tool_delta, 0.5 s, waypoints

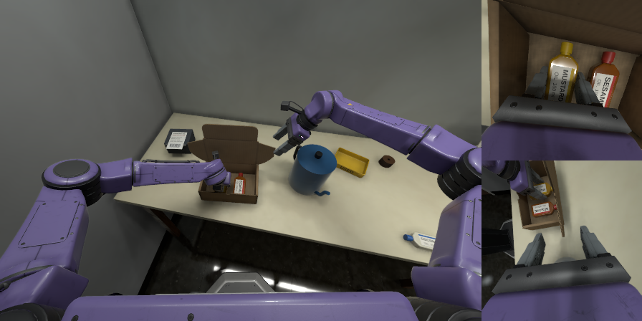R 139 485 456, -53 85 5, 8 -1 100, 70. L -83 678 403, 3 93 36, 100 0 -9, 53. Base. Camera 702, 0 79 61, 100 0 0

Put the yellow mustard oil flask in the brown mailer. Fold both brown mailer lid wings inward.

R500500500 L503500494500500500517 B500500500
